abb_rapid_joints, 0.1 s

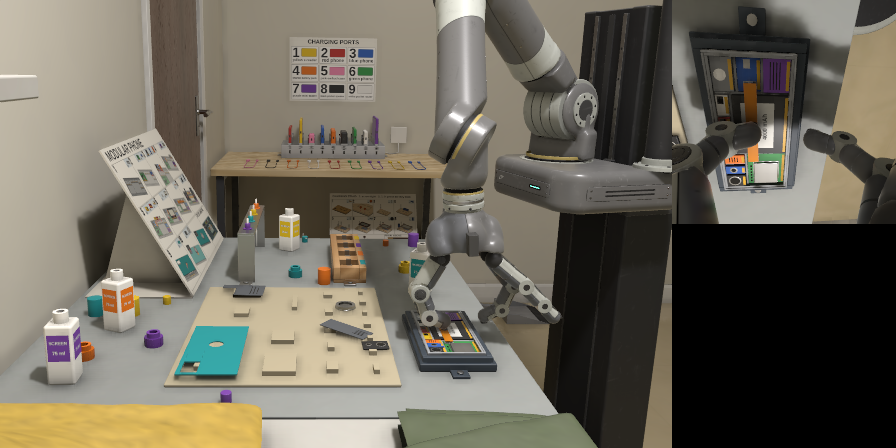R joints -15 43 32 108 -40 47 -115, 438 345 34, -8 2 -100, -96 26 8, 41, tips 0 -35 164, 30 125 157, 0 29 160, -30 124 157. Torso joints 728. Camera 915 1212 407, -29 -93 -23, -96 29 2
MoveAbsJ [-14.8,43.1,32.1,107.6,-40.2,46.8,-114.5], vmax, fine, tool0;
g_MoveTo 41.1;
Set_thumb [0.0,-35.2,164.3];
Set_index [30.3,124.7,157.0];
Set_middle [0.0,29.3,160.1];
Set_ring [-30.3,124.0,157.3];
Set_torso [727.7];

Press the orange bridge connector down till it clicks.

MoveAbsJ [-14.4,43.7,32.3,107.1,-40.1,47.1,-115.2], vmax, fine, tool0;
g_MoveTo 44.7;
Set_thumb [0.0,-38.2,163.3];
Set_index [30.3,124.6,157.0];
Set_middle [0.0,29.1,160.2];
Set_ring [-30.3,124.3,157.0];
